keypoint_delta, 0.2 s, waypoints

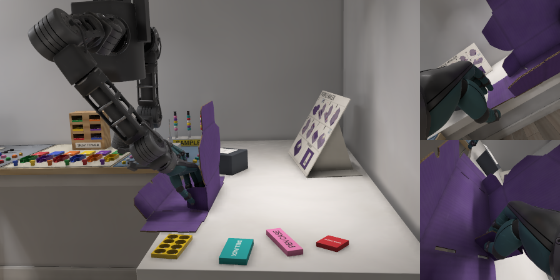R -66 391 1302, 34 94 -1, 48 -17 86, 0, tips 12 34 122, 21 46 124, 4 46 123, -12 46 121. L -140 383 1640, 52 85 -11, -84 53 13, 43, tips 15 -18 124, 21 -75 125, 4 -76 125, -13 -77 122. Base. Camera 422, -1 17 99, 100 5 0

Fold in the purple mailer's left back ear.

R501509500497501500497501500t507528488i497482490m500493496r501497498 L556486493474506488488511490t500500500m500500500r500500500 B500500500
